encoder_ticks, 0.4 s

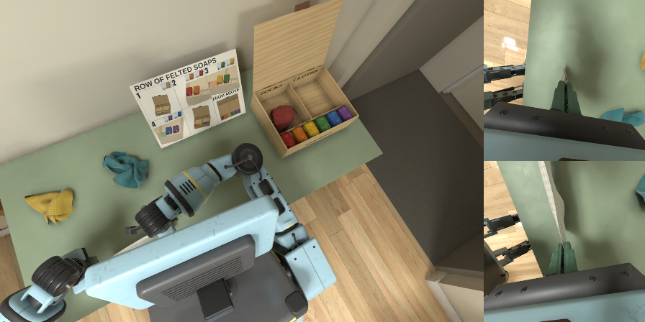R joints 132 3 -82 104 103 -96 11, 363 65 966, -1 -1 -100, 100 3 -1, 3. L joints 120 74 -67 134 -75 105 -26, 357 317 966, 1 0 -100, 100 2 1, 3. Torso joints 343. Base. Camera 242 -54 1868, 21 -23 -95, -49 -86 10
3547,2079,1113,3231,3215,960,2174,3,3411,2890,1289,3578,1192,3247,1747,3,343,0,0,2048

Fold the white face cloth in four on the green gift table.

3547,2080,1112,3231,3216,959,2174,4,3410,2890,1289,3578,1191,3248,1747,4,343,0,0,2048
